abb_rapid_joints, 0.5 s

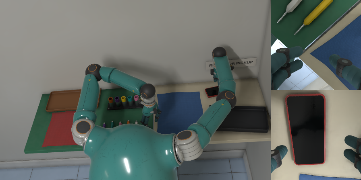R joints 95 51 -49 49 -107 101 -8, 649 -331 61, -2 -2 -100, -92 -40 3, 88, tips 0 -53 145, 12 52 147, -12 52 147. L joints 121 38 -77 122 -77 84 75, 309 -15 97, -1 2 -100, 82 -57 -2, 40, tips 0 29 146, 12 -28 146, -12 -28 146. Torso joints 421. Base. Camera -727 -372 1428, 66 26 -70, 23 -96 -14
T_ROB_R: MoveAbsJ [94.6,51.0,-48.6,48.8,-106.8,101.4,-8.2], vmax, fine, tool0;
T_ROB_R: g_MoveTo 87.6;
T_ROB_R: Set_thumb [0.0,-53.1,145.3];
T_ROB_R: Set_index [11.5,51.6,146.8];
T_ROB_R: Set_middle [-11.5,51.6,146.8];
T_ROB_L: MoveAbsJ [121.1,38.2,-76.8,122.2,-76.9,84.4,75.2], vmax, fine, tool0;
T_ROB_L: g_MoveTo 39.7;
T_ROB_L: Set_thumb [0.0,29.1,145.9];
T_ROB_L: Set_index [11.5,-27.8,146.3];
T_ROB_L: Set_middle [-11.5,-27.8,146.3];
Set_torso [420.5];
Set_base [0.0,0.0,0.0];

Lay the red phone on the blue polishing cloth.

T_ROB_R: MoveAbsJ [94.6,46.6,-50.2,40.5,-108.3,97.0,-11.2], vmax, fine, tool0;
T_ROB_R: g_MoveTo 88.1;
T_ROB_R: Set_thumb [0.0,-53.2,145.2];
T_ROB_R: Set_index [11.5,52.0,146.8];
T_ROB_R: Set_middle [-11.5,52.0,146.8];
T_ROB_L: g_MoveTo 39.8;
T_ROB_L: Set_thumb [0.0,29.0,145.9];
T_ROB_L: Set_index [11.5,-28.5,146.8];
T_ROB_L: Set_middle [-11.5,-28.5,146.8];
Set_base [0.0,0.1,0.0];
